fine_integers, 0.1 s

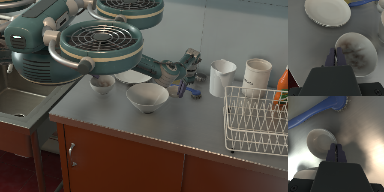R 344 -435 60, 20 18 -96, -72 -65 -26, 4. L 360 -26 81, 41 -61 -68, -63 -73 28, 5. Camera -1194 -598 1031, 82 18 -54, 23 -97 3
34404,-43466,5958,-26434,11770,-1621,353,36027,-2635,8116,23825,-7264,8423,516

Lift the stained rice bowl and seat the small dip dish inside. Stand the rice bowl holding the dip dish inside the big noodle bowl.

34295,-42525,10761,-26555,11685,-1552,0,37319,-5607,10615,23140,-8467,7876,5
